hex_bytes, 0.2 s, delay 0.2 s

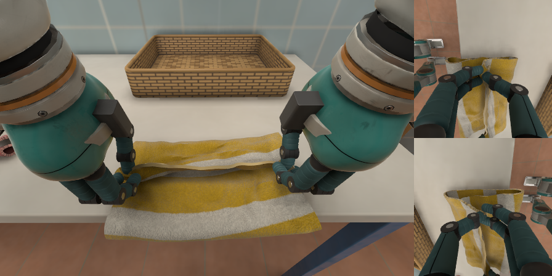R 110 190 153, 0 96 29, 1 29 -96, 0, tips 0 -1 141, 12 6 145, -12 0 143. L -109 194 146, -1 96 28, 1 -28 96, 0, tips 0 7 143, 12 -7 144, -12 -8 144. Base. Head 0 42. Camera 248, 0 67 74, 100 0 0

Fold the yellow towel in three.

80C80F7FC800800800FFF8008008008008008008008008007FF7EE809800800800FFF800800800800800800800800800800800800800800
